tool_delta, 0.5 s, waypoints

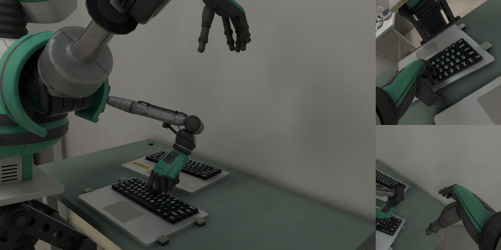R 75 46 888, 0 100 0, 72 0 69, 96, tips 15 -12 123, 21 106 124, 4 106 125, -13 107 122, -28 104 102. L -61 483 1001, -1 98 18, 71 -12 70, 24, tips 16 -20 106, 17 -75 105, 7 -43 74, -10 -41 66, -21 -39 59. Base. Camera 500, 1 26 96, 100 -2 0

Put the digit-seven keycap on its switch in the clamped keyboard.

R500502500500500500500 L533525482504507463496t500500500i500504502m500500500r500500499l501500499 B500500500
